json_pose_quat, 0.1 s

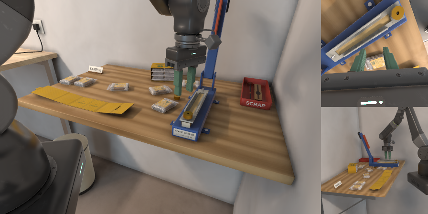R 458 195 100, 0 0 -100, -89 -46 0, 38. Base. Camera 291 -281 309, 18 86 -47, 98 -20 1
{"arm": {"position": [0.458, 0.195, 0.100], "rotation": [0.001, -0.853, 0.521, 0.000], "gripper": 0.038}, "base": [0.000, 0.000, 0.000]}

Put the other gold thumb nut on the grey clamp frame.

{"arm": {"position": [0.463, 0.225, 0.098], "rotation": [0.000, -0.949, 0.315, 0.001]}}
